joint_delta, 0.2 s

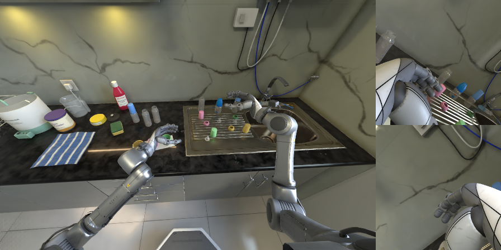R joints 17 17 19 113 -121 60 -129, 632 -206 1139, 40 90 -18, 91 -40 6, 57, tips 13 17 134, 26 90 135, 6 89 135, -11 44 70. L joints 5 28 -36 127 4 -32 103, 547 42 1003, 25 -94 -22, -97 -25 -3, 66, tips 12 -11 134, 25 -93 135, 6 -92 135, -11 -93 131. Torso joints 768. Camera 136 -2 1470, 71 -2 -70, -3 -100 0

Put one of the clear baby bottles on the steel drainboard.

R532485445496406523527508t499493500i500501500m500502501r500500502 L529471456465485461487501t500502500i500501500m500500500r500501500
